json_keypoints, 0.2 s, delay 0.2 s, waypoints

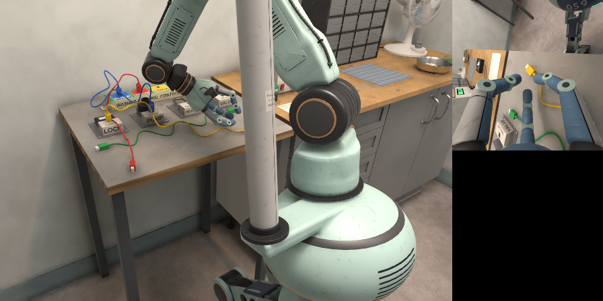R 286 4 862, -36 -72 -60, 27 53 -80, 25, tips 0 -21 146, 18 10 147, -17 10 146. Base. Camera -489 557 1317, 70 -49 -52, -56 -83 3
{"arm": {"points": [329.1, 89.6, 933.7, 279.7, -8.1, 879.8, 291.7, 15.7, 844.1], "thumb": [0.0, -20.6, 146.4], "index": [17.9, 9.7, 146.7], "middle": [-17.3, 9.6, 146.2]}, "base": [0.0, 0.0, 0.000]}

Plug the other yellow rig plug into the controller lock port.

{"arm": {"points": [319.5, 74.0, 920.3, 270.4, -23.7, 866.0, 282.6, 0.3, 830.2], "thumb": [0.0, -20.0, 146.9], "index": [17.7, 9.3, 146.7], "middle": [-17.5, 9.8, 146.3]}, "base": [0.0, -0.1, 0.000]}
